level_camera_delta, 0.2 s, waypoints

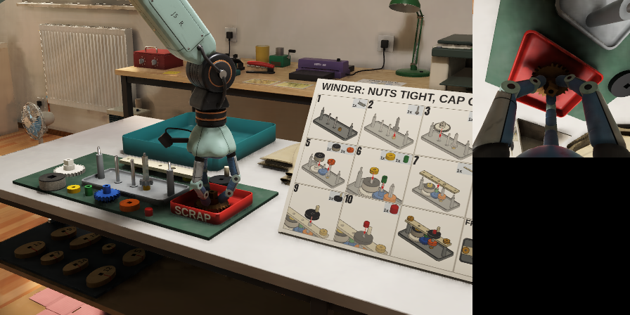R -54 425 1054, -2 100 0, 54 1 84, 20, tips 0 -18 147, 15 8 147, -16 9 146. Base. Camera 460, 0 31 95, 100 1 0

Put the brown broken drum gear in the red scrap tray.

R500500500500500500504t500497500i503502500m497502500
